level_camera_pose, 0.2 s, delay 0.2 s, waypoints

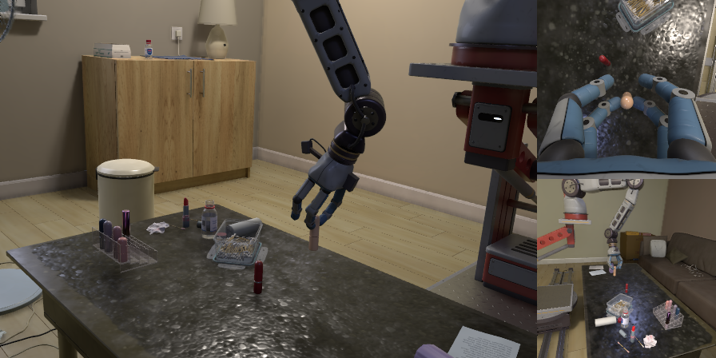R 103 349 1023, -32 91 25, 63 1 78, 33, tips 18 -25 147, 18 25 146, -18 15 145, -18 -15 145. Base. Camera 938, 1 26 97, 100 -5 0
R526587506468591525563501578033t500500500i500500500m500500500r500500500 B500500500

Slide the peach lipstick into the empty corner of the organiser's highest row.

R501582503468591526564501577034t500500499m500489496r500511496
